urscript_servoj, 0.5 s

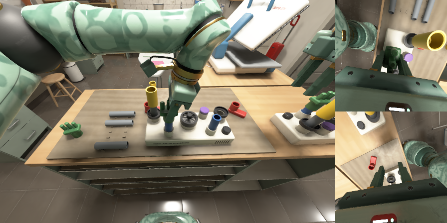R joints 151 66 -120 101 -116 137 -98, 413 -387 255, -8 1 -100, -98 19 8, 38. L joints 119 1 -91 92 -118 131 -48, 400 -16 180, 1 26 -97, 100 -1 1, 36. Torso joints 293. Base. Camera 165 -3 429, 69 -2 -72, -3 -100 0
servoj([2.6294, 1.1488, -2.0866, 1.7666, -2.0318, 2.3991, -1.7028]) # right
rq_move(166) # right
servoj([2.0766, 0.0176, -1.5893, 1.5973, -2.0654, 2.2850, -0.8368]) # left
rq_move(171) # left
set_torso([0.293])
set_base([0.000, 0.000, 0.0000])

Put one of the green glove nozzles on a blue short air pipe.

servoj([2.0241, 0.0225, -1.6059, 1.6213, -2.0812, 2.2480, -0.7982]) # left
rq_move(184) # left
